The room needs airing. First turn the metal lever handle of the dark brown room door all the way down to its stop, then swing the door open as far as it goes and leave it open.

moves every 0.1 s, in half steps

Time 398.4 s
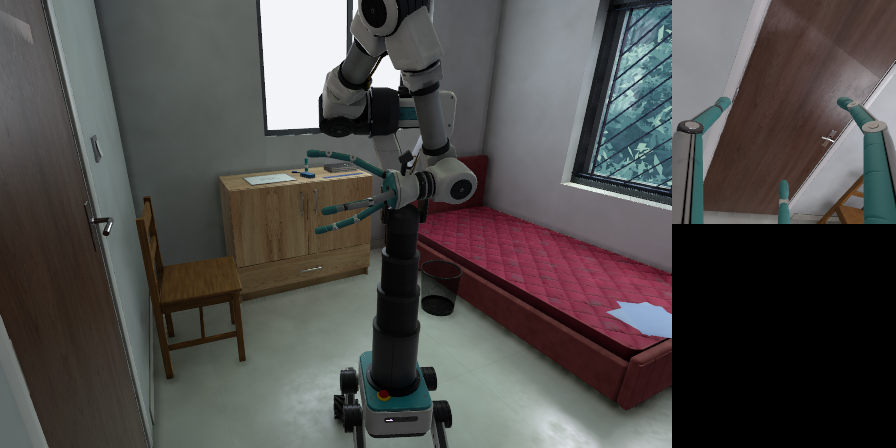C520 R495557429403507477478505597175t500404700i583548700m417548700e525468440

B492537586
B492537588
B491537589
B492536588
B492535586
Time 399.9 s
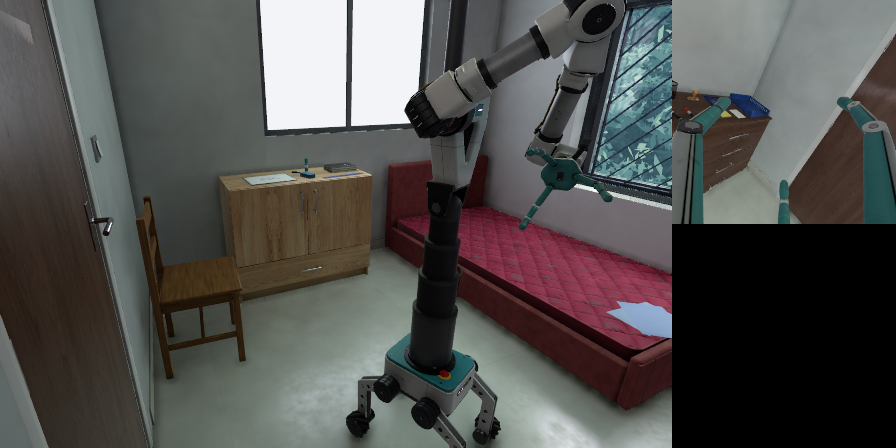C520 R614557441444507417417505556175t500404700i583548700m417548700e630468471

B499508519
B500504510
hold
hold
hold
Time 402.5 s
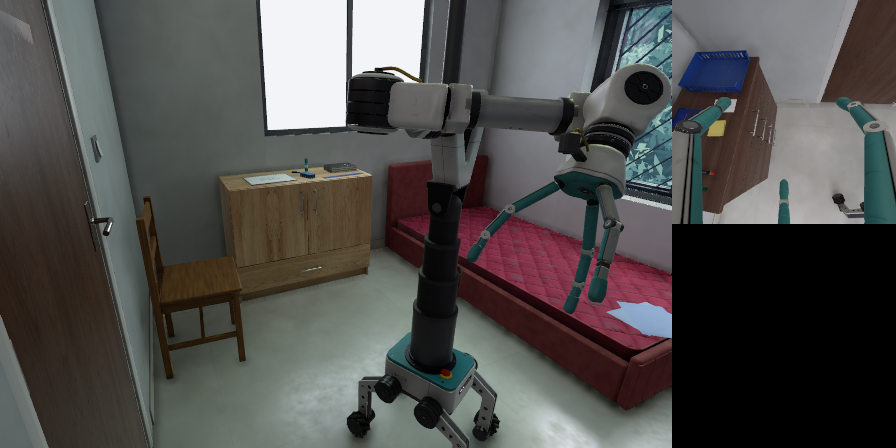C520 R565566358456581461495542591175t500405699i582547700m418547700e515513427

R350440424475534464500
R345434443476536468500
R342432458476536470500
R338434473476536472500
R337436486476538472500e456566547
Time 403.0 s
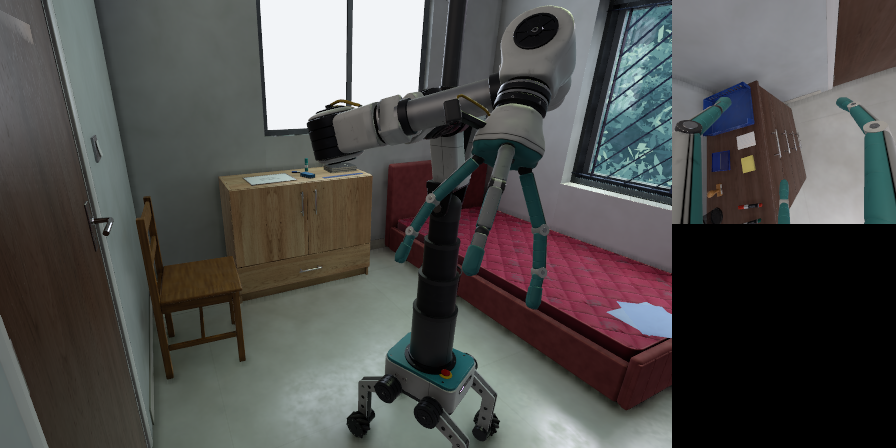C520 R533553345466584457530553580175t500405699i582547700m418547700e499527438

R333440498477538474500
R333444511479538475500
R333448521479538475500
R333450531479538475500e480548534
R333454541477538476500e484550534
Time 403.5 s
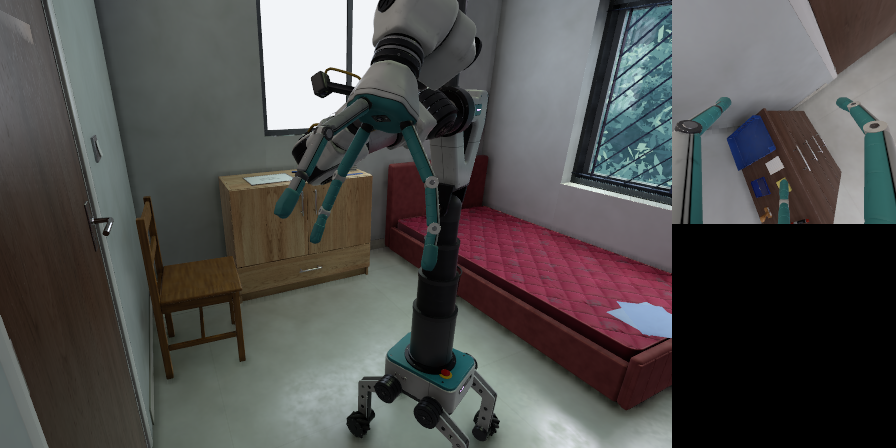C520 R497542346471583453561554558175t500405699i582547700m418547700e492539447

R335460551478538478500e479540539
R336464559480538477500e475528541
R337468567480538477500e475520539
R341472574477538476500e482524534
R344478582477538476500e487526529
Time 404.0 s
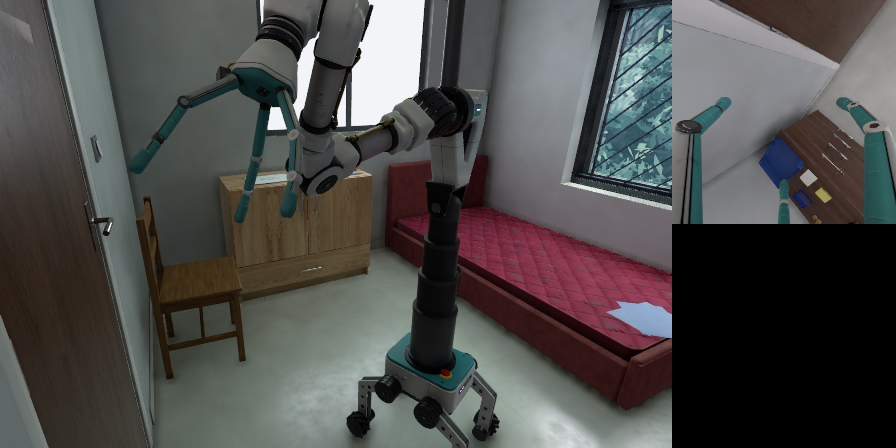C520 R462535358473581448582548530175t500405699i582547700m418547700e487546455

R348482589475538476500e491528526
R351486595477538476500e492522524
R356492602476538478500e490520524
R359496606475538476500e490516524
R364502613475538476500e490514524
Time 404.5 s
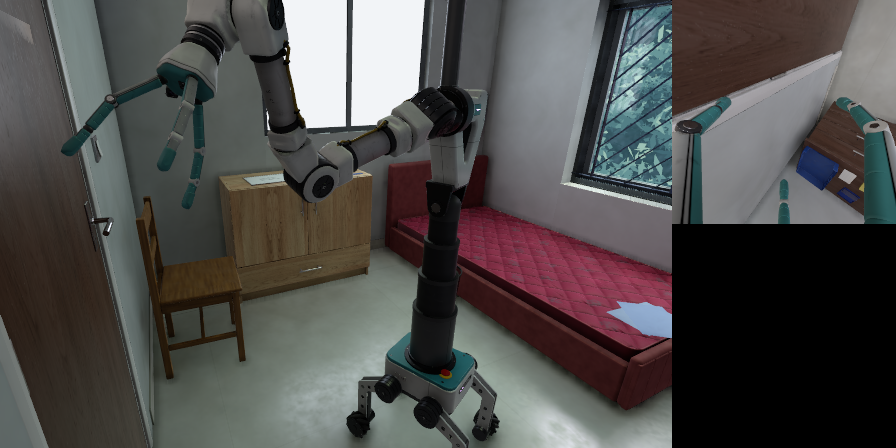C520 R433532375472576442594535502175t500405699i582547700m418547700e486551460

R369508616475538476500e488510525
R374512621473538476500e489512527
R379518626473540476500e487512531
R384524631471540477500e486512533
R391530634471540477500e486512535
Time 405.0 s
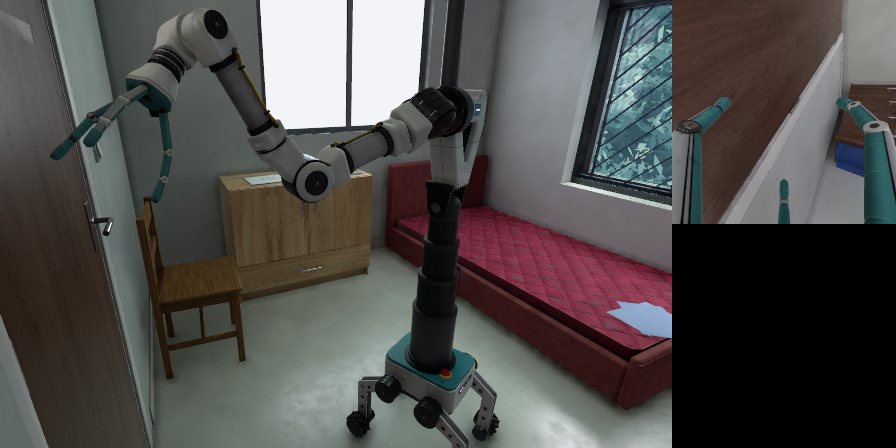C520 R402535402469569435594512467175t500405699i582547700m418547700e483554466

R397536635469538477500e487516539
R404542638469538475500e485514541
R410548639467540476500
R416556642467540476500
R425562642465540476500
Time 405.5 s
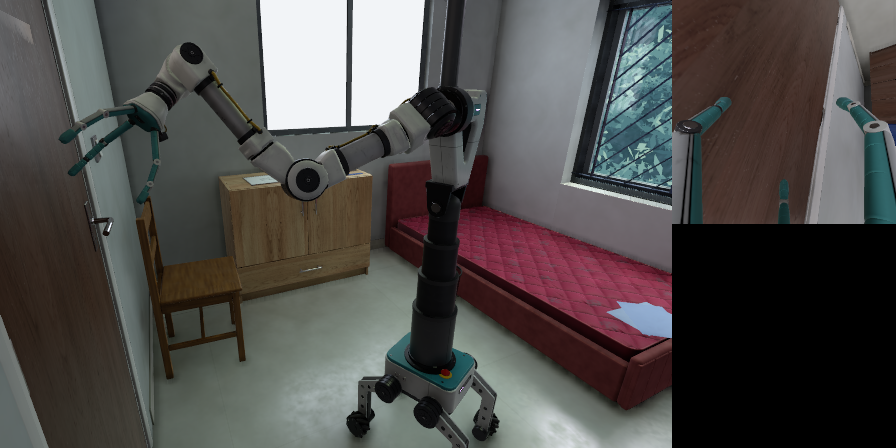C520 R380544431462559429581484443175t500405699i582547700m418547700e480558475

R431568641465540476500e494524542
R440574637465540474500e498522533
R447578630465540476500
R458582622465538476500
R465586616465538476500
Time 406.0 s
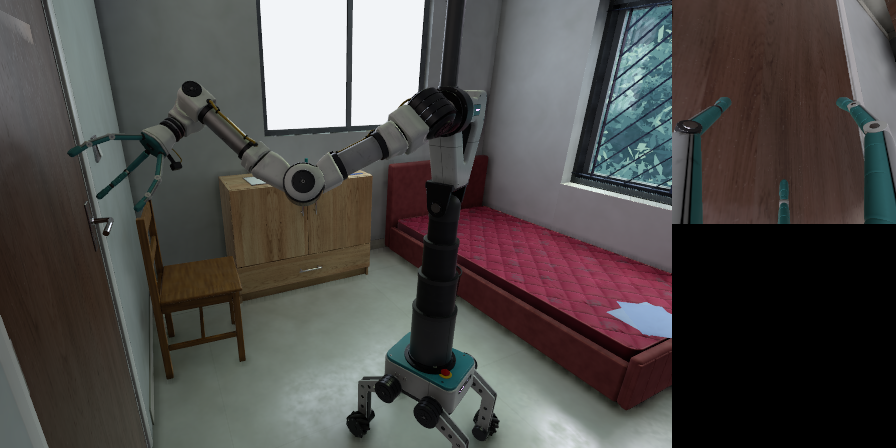C520 R367558457452549427559457432175t500405699i582547700m418547700e480563484

R471588609465536476500
R476588602465536478500
R483590593467534478500
R489590585468532480500e510520510
R494592576468532480500e508512501
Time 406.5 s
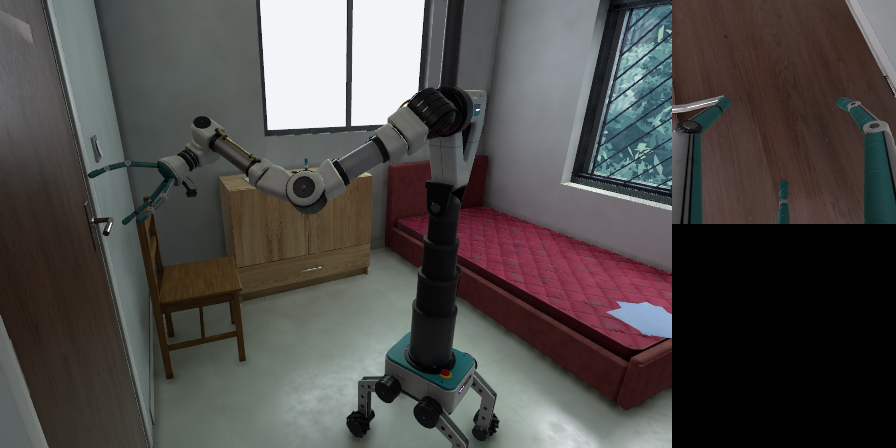C520 R359579482440539430529429436175t500405699i582547700m418547700e482570489

R498592567468530480500
R503590558468530480500
R506588554470528479500
R508578545472526483500
R508566533477522486500
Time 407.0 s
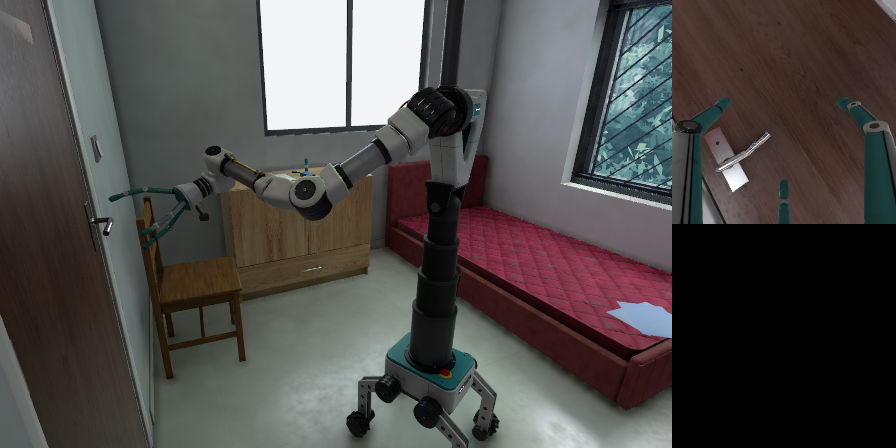C520 R358598495431533435505413451175t500405699i582547700m418547700e484574490

R508550523484516489500
R507534515488512492500e501500496
Re497494494
R505506503
hold
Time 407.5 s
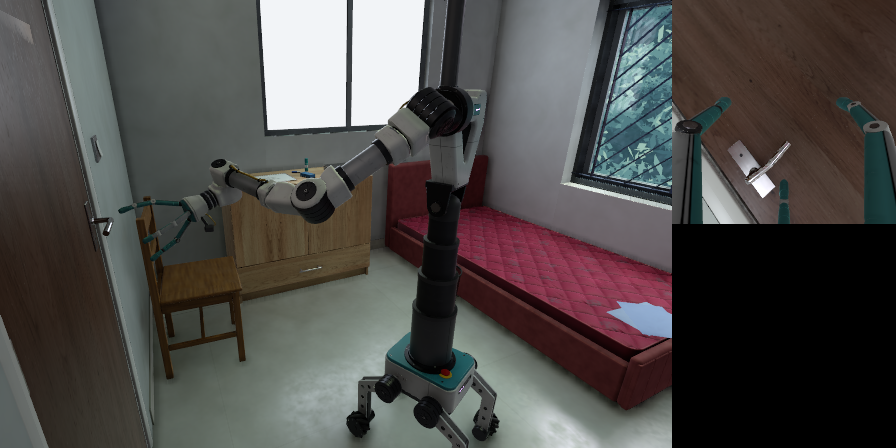C520 R359606499428531438496409459175t500405699i582547700m418547700e485575489

R504496499500500500500
hold
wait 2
R504494501
R506492499
hold
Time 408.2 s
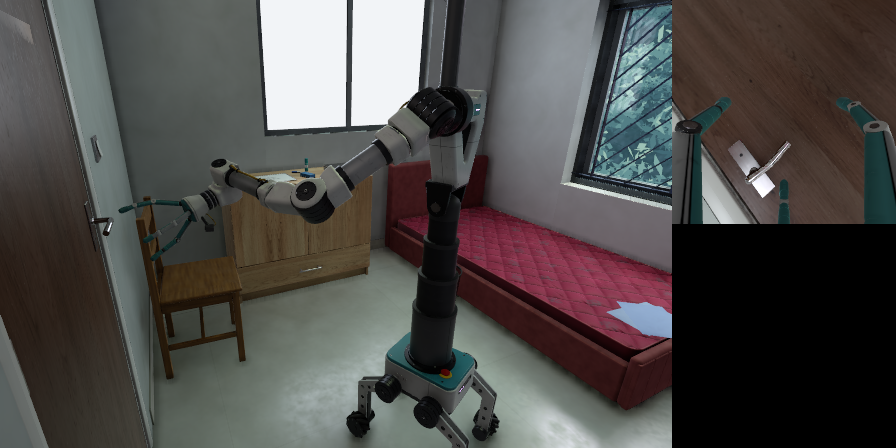C520 R359605499428531438496409459175t500405699i582547700m418547700e485575489

hold
hold
hold
R487502484
R471508465
R454516450
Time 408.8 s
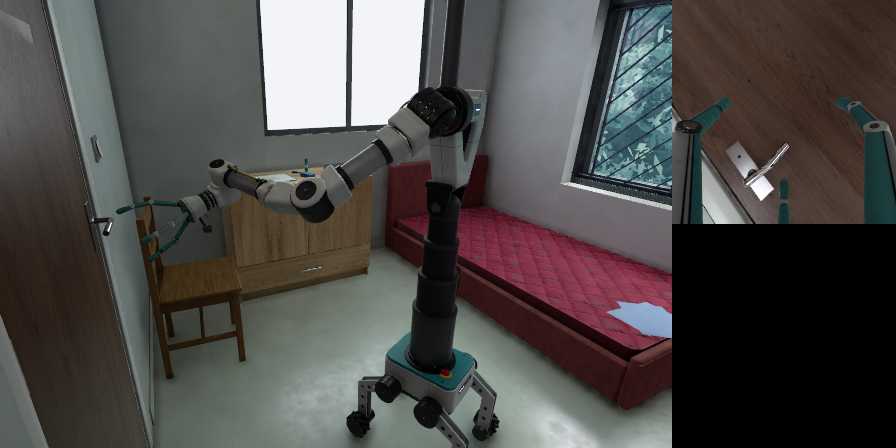C520 R357606496428531438496409459175t500405699i582547700m418547700e485574489

R448522449
R452526458500500500500
R464528470
R480526479502502498500
R494524487502506498500
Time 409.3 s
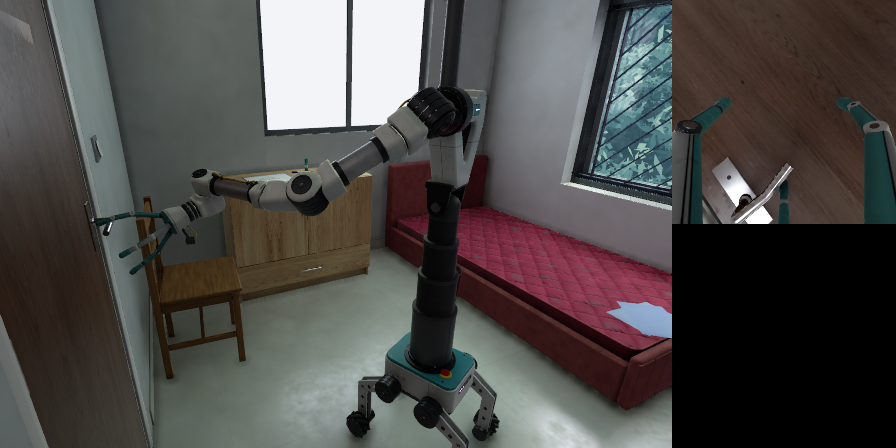C520 R347612488428531438496409459175t500405699i582547700m418547700e481571494

R502526489503510495500
R504530491503514493500
R503534493505516493500
R501538496505518493500m504492503
R498540498503518493500m505490504
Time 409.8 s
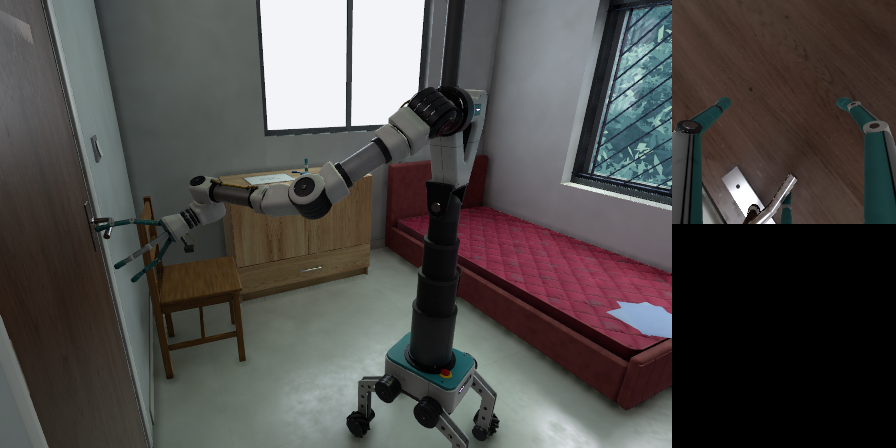C520 R346618486424535446490411456175t500405699i582547700m414556696e483572488

R496542501501518494500m506488505
R492542503499518496500m507486505
R491542506499518496500m507484505
R489542508497518496500m507483505
R488540510497518496500m507482505
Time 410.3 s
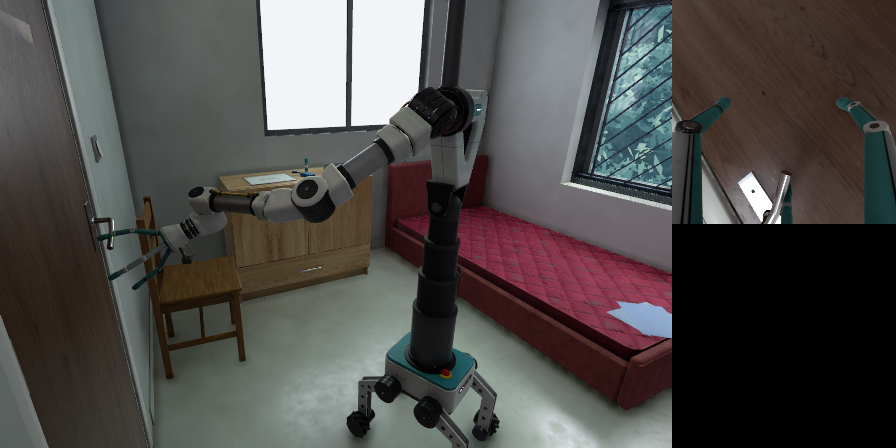C520 R344625487418537456484412456175t500405699i582547700m416555698e485573485

R488536512496516499500m506481505
R490532514496514499500m506480505
R492526514495510497500m504480504
R496520511493508497500m503479504
R498516511m503478504
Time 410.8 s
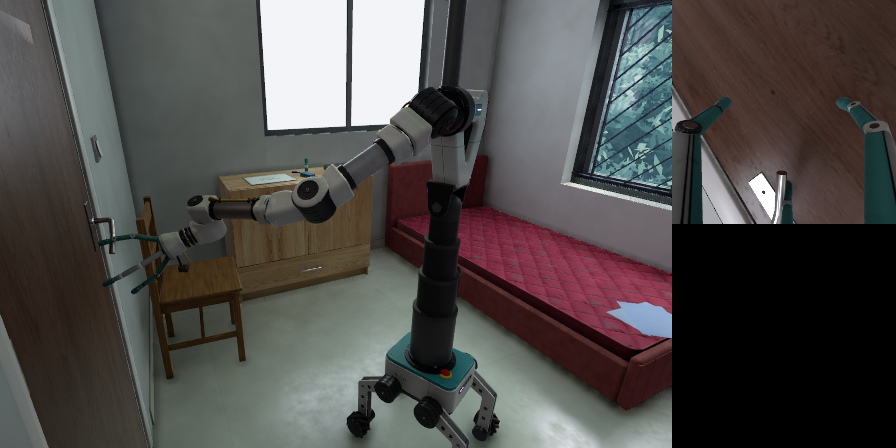C520 R341630489413535465482412456175t500405699i582547700m420554699e485574485

R500516510m502477504
hold
Rm501476504
Rm501475504
Rm500474504
R510514512490502492500m500473504
R519516515490504492500m500472503
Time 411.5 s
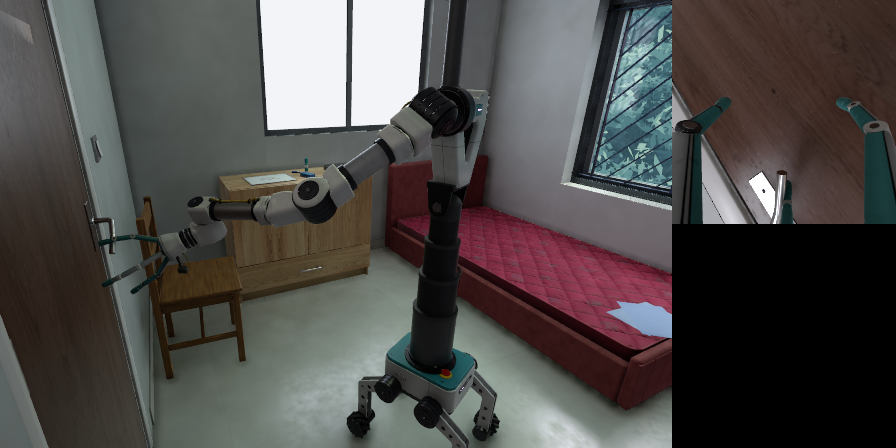C520 R341630489413535466482412456175t500405699i582547700m420553699e486574485

R532516520492508491500m499471503
R547516524494512491500m499470503
R560514526497520486500m499469503
R569510524498526480500m498468503
R581500520495532472500m499468503e520436388
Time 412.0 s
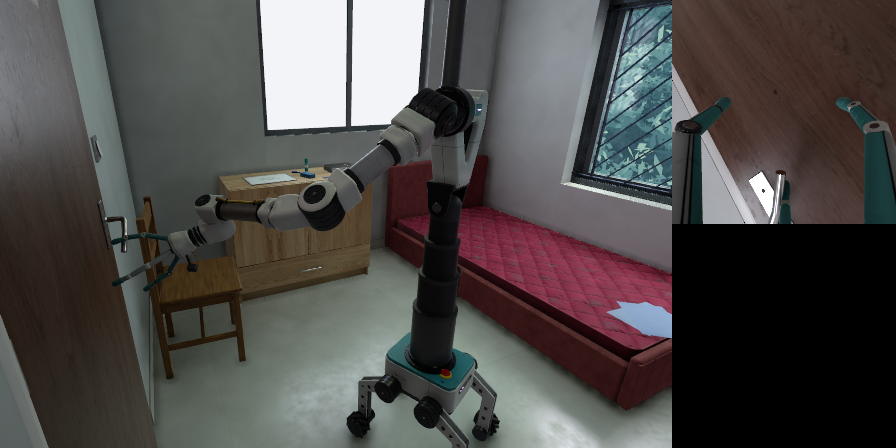C520 R350630491412539474475415454175t500405699i582547700m418550699e491573471

R592490515488534466500m499469503e507392385
R599480508480534459500e493358396
R602472499474530456500e491348416
R598464492468528457500m499477501e489352441
R594458489464524458500m498480500e494368458
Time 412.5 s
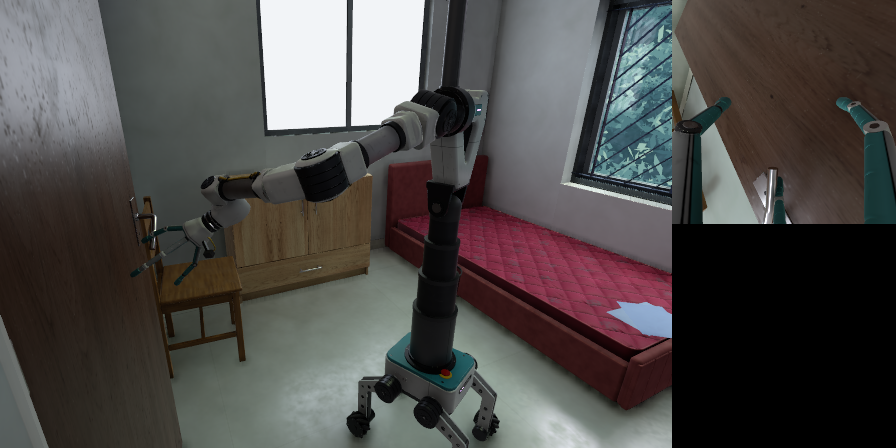C520 R367625493418556488450420466174t500405699i582547700m417537701e492546449

R591450485462520460500m499487500e500390469
R591446485460518461500m498492499e504414477
R591440487461516463500m497497499
R592438491461514463500m497499499
R598436492459512463500m497501499
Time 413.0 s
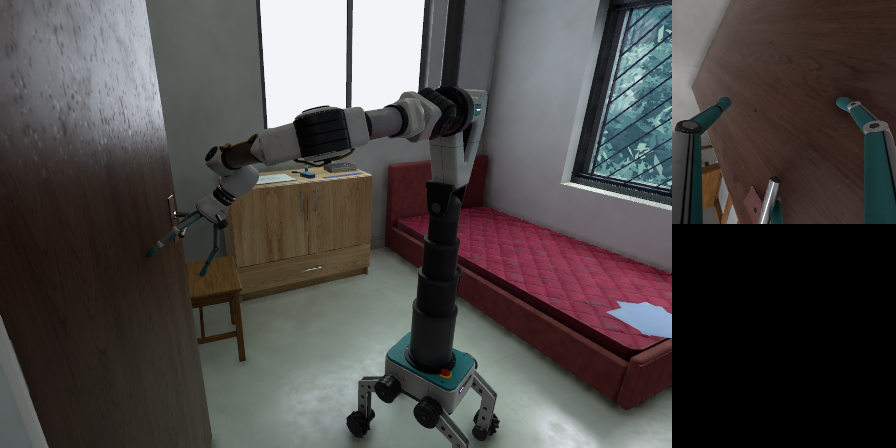C520 R385615489433572482428431492174t500405699i582547700m416532701e493525443

R607436494459510465500m499503500
R615436493462506468500m500506500
R623440493468504471500m501509500
R631450492475502474500m503511499
R638462489483500477500m503510499
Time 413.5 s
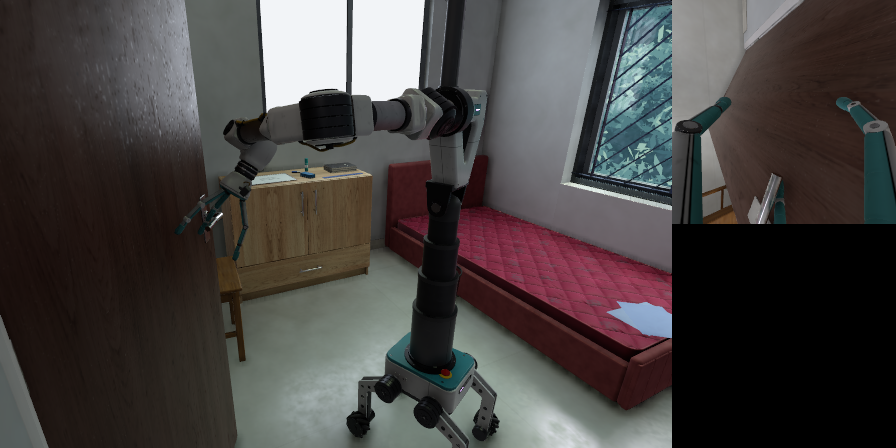C520 R412602486450580465413452513175t500405699i582547700m416542700e496517440

R641476484492500479500
R642488478501498482500m500501500
R643498471505500483500e562394472
R646502467509500484500m501492502
R643504461513500483500m501491503
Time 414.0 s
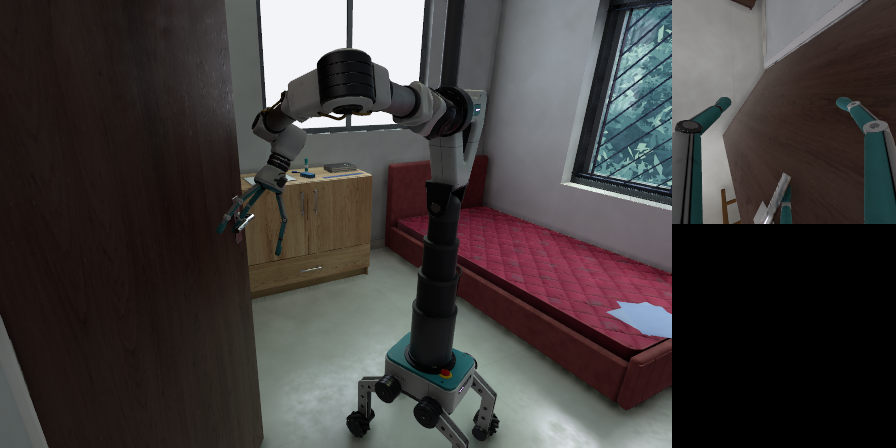C520 R441600481461585465408463513175t500405699i582547700m416553698e507499435

R638506456515500483500m502491503
R633508451517498483500m502492502
R631508447517498483500m502494501
R628506444519496482500
R628504442517496483500m500499500
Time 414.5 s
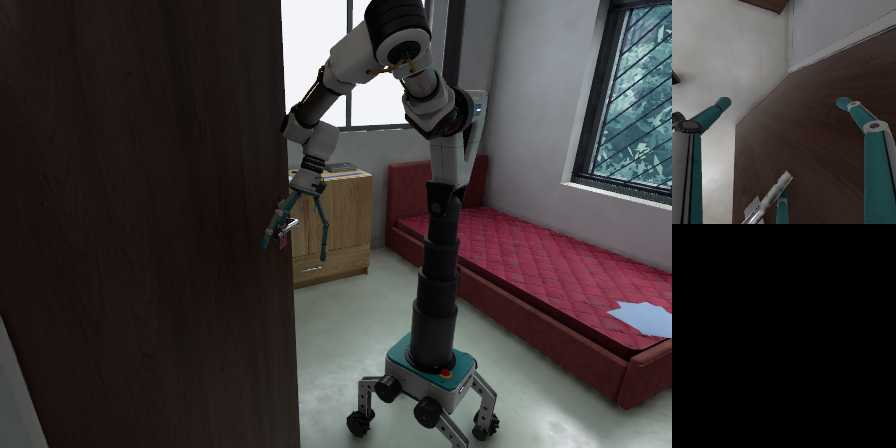C520 R470602471471593475404472508175t500405699i582547700m418543700e529478431

R625504438517494483500m500501500
R624504434515494483500m500501500
R619504431515492483500m500501500e619442515
R619502427514492485500e615450519
R616502424512490486500e613462520
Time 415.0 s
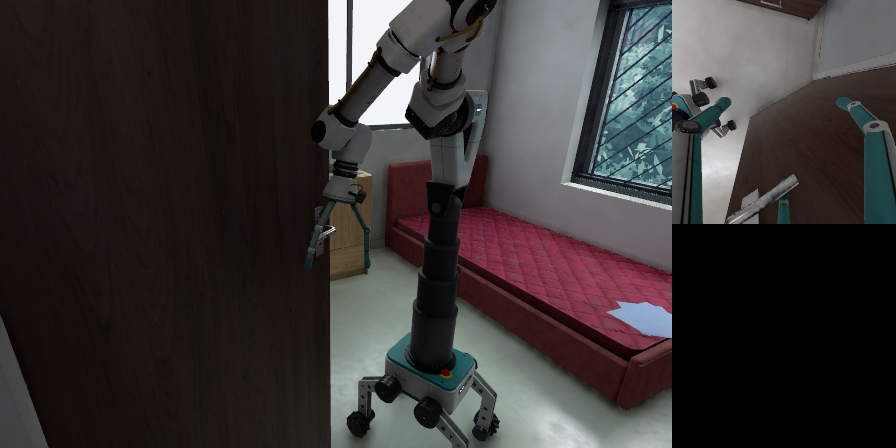C520 R497604457483597485401483500175t500405699i582547700m417547700e556464433

R616502422510490488500m501499501e619478519
R613502416509490492500e625492517
R610502412507488495500
R607502409506488499500
R604502405504488501500
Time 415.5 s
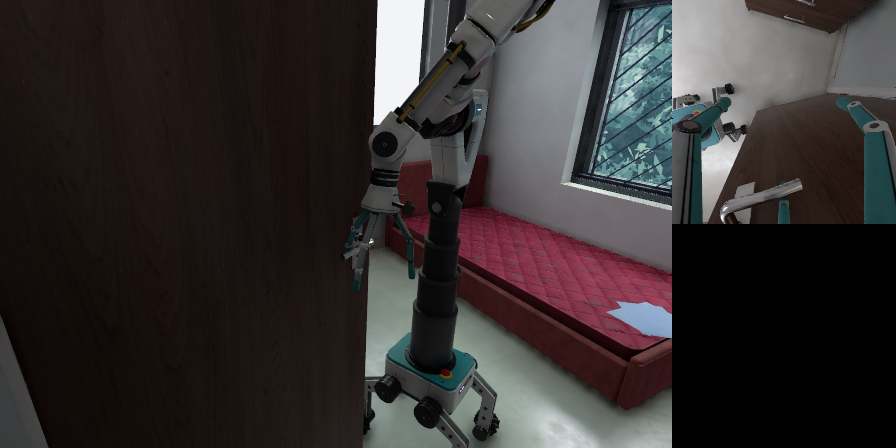C520 R521604439489599491401488490175t500405699i582547700m416549699e584462438

R602504402503486506500m503497501
R599504400502486510500e647558536
R595506397503484514500m504497501
R592508393501484518500
R587512388502482522500
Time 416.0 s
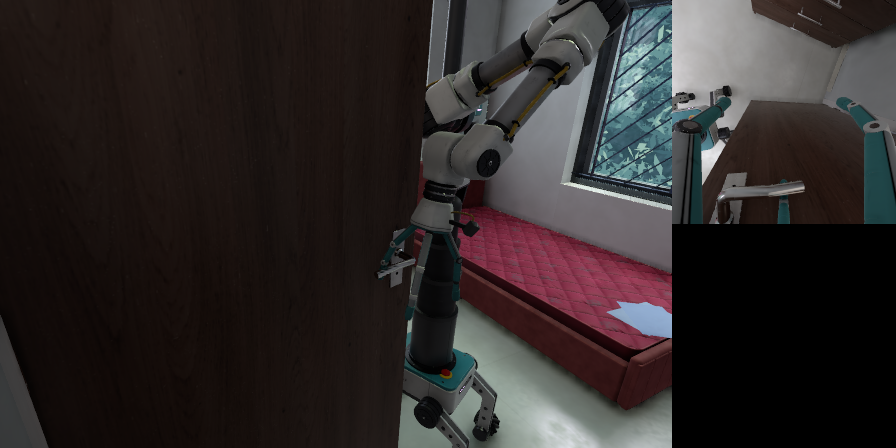C520 R541606417482598492404481479175t500405699i582547700m418547700e618475446

R584516385504482524500e615620540
R576520382507480529500e596634533
R570524381510480533500e576642525
R558526387512480534500m503499501
R548526398514480532500
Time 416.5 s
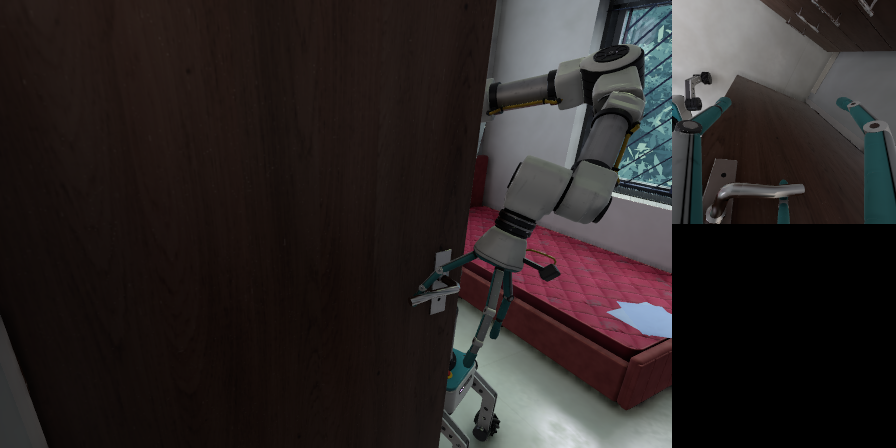C520 R556610392463593495414464464175t500405699i582547700m417547699e639502454

R535524414513482528500
R525520428513486524500m500501500
R516516444512488520500m498501500e488568480
R512512453512490518500
R507510462509492515500
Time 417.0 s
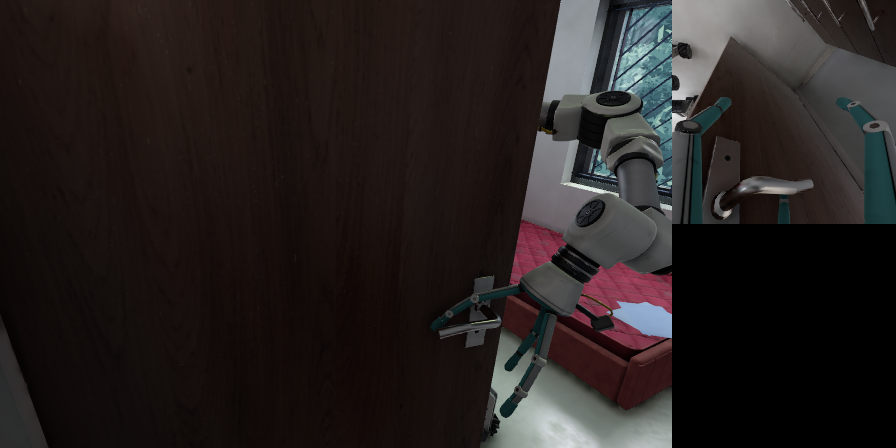C520 R561614376447585500426454451175t500405699i582547700m418548700e639521452

R506506468508494513500
R504506477508494511500
R502504479508494509500
R501504484505494507500
R503502483505496505500m503501500
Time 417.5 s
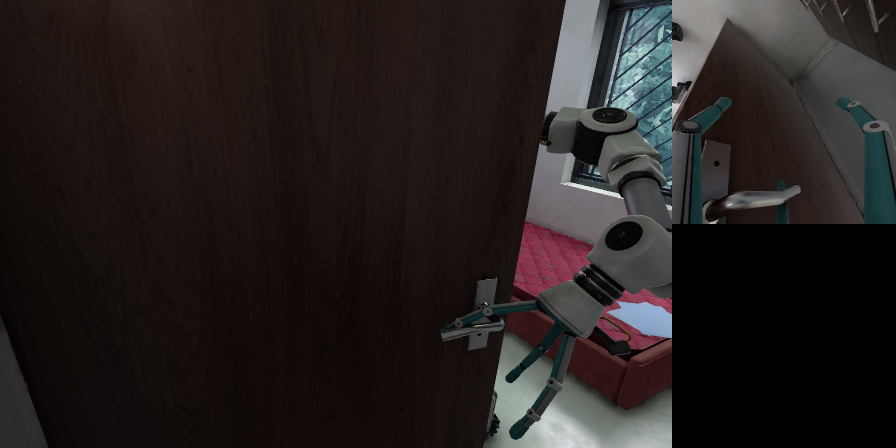C520 R561616370440580503432451445175t500405699i582547700m414546699e637529449

R503502485505496505500m504502500
R504502487505496505500m506503501
Rm509504502
R502498491m511504503
R503496493m513504503
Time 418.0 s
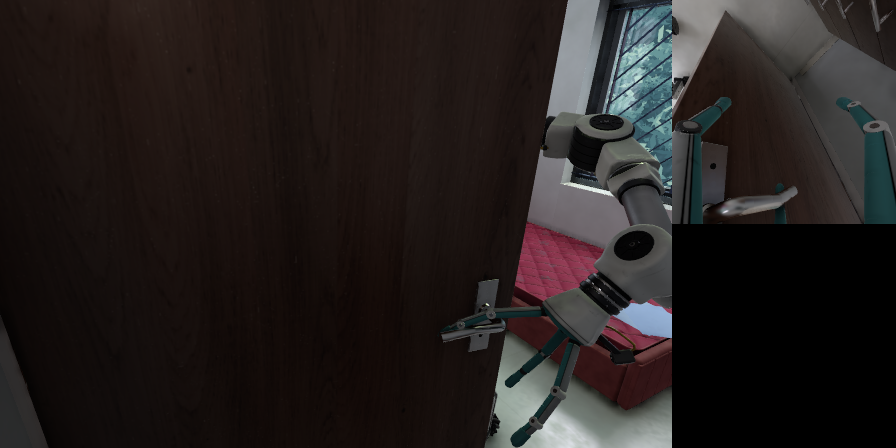C520 R561617369438578504434450444175t500405699i582547700m409544697e635532447

Rm515504504
Rm516504504
R505494495t500499500i501501500m516506505
R507488505502498498500m517506505
R513476514499498494500m519507505
R525460516497498494500m520507504
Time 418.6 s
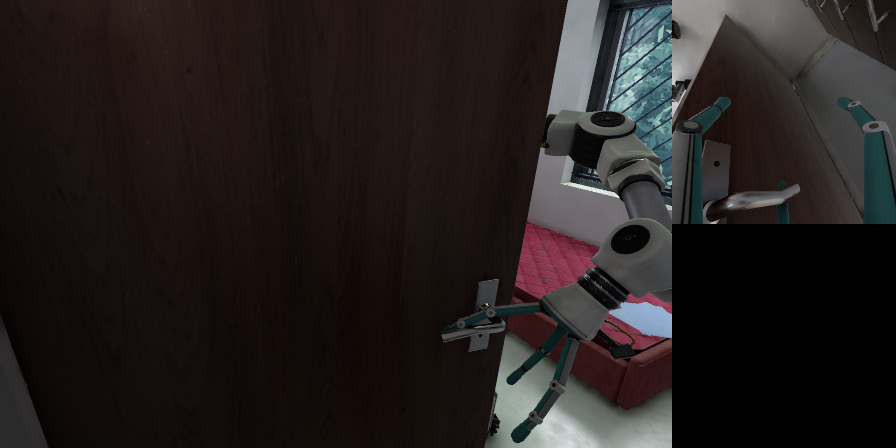C520 R562615370440580503432451445175t500404699i583548700m416548700e636530448

R540442509499498496500m517506503
R558428495
R569422477
R574424460
R570428450m493496499e476476472
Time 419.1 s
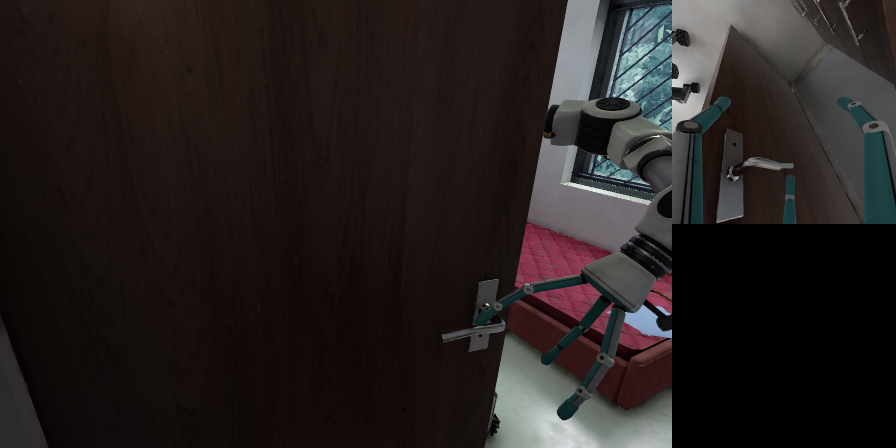C520 R573603367441580502432451445174t500404699i583548700m430553702e639523451

R568432439m488495498e464490458
R565436435m488496498e456506447
R554450441e452514450
R543462455
R526474475
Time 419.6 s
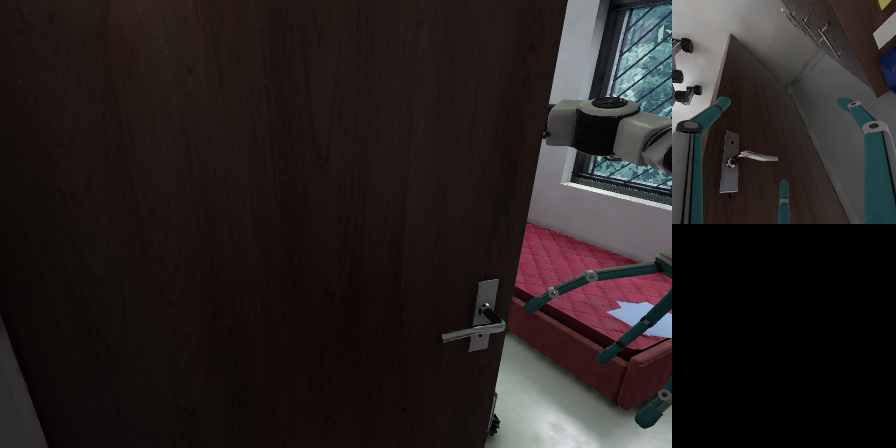C520 R587591353440580503432451445175t500404699i583548700m417548700e632523443

hold
hold
hold
hold
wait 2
R497498507
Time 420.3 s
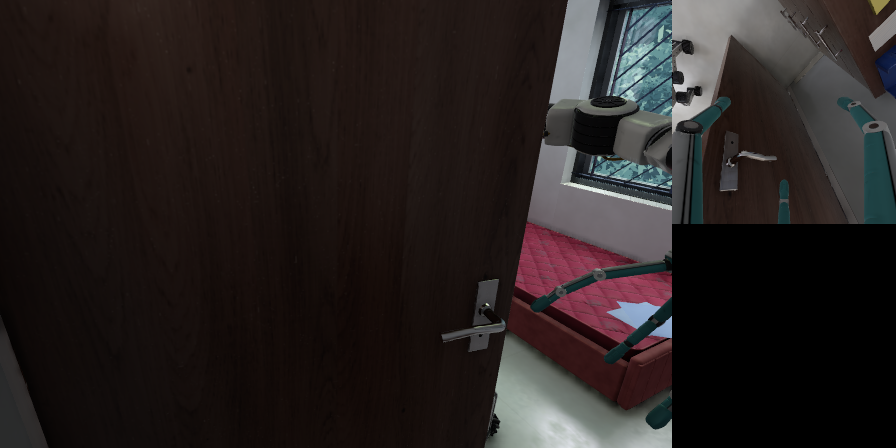C520 R587590353441580503432452445175t500404699i583548700m417548700e631522442

R495500507
hold
hold
hold
hold
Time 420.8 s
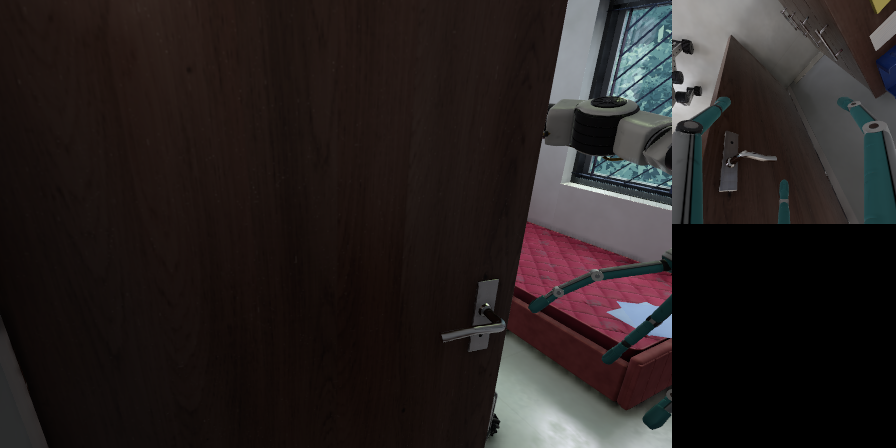C520 R587590353441580503432452445175t500404699i583548700m417548700e631522442

hold
hold
hold
hold
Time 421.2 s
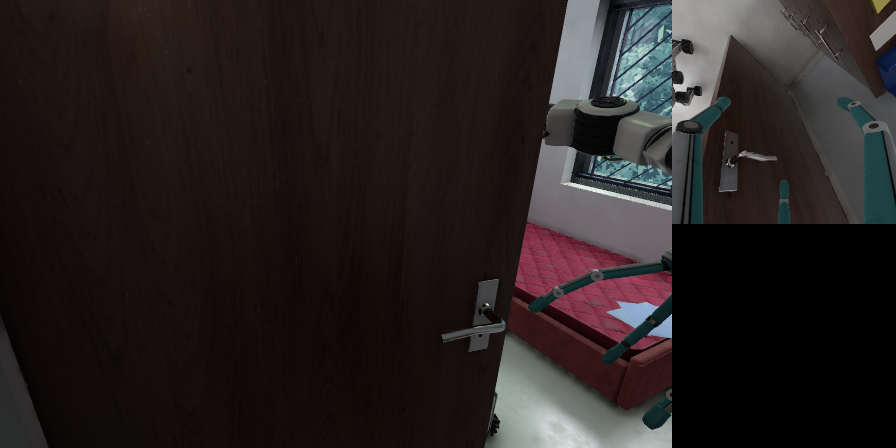C520 R587590353441580503432452445175t500404699i583548700m417548700e631522442

hold
hold
hold
hold
hold
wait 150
done
